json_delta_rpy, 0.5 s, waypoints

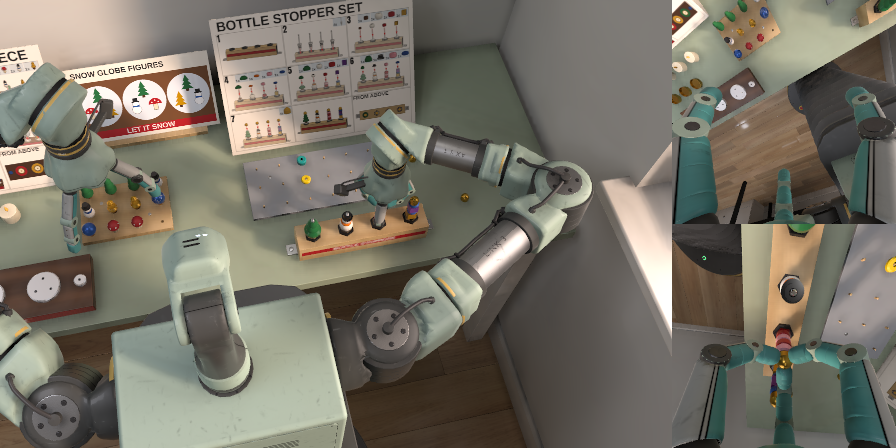R 390 -325 113, 0 0 -100, 93 -38 0, 12, tips 0 -13 131, 13 7 132, -12 7 132. L 351 152 376, 0 0 -100, 0 -100 0, 142, tips 0 82 147, 71 -41 147, -71 -41 147. Base. Camera -248 -54 1315, 45 -13 -88, -22 -98 3

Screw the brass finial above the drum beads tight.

{"right": {"position": {"x": -0.2, "y": 0.7, "z": 0.5}, "rotation": {"roll": -0.1, "pitch": 0.2, "yaw": -65.1}, "grip": 0.00, "thumb": {"thumb_x": 0.0, "thumb_y": 12.3, "thumb_z": -8.6}, "index": {"index_x": -17.2, "index_y": -9.6, "index_z": -13.9}, "middle": {"middle_x": 16.5, "middle_y": -10.3, "middle_z": -13.8}}, "left": {"position": {"x": -0.1, "y": 0.0, "z": 0.0}}, "base": {"forward": 0.1, "left": 0.0, "turn_left": 0.0}}
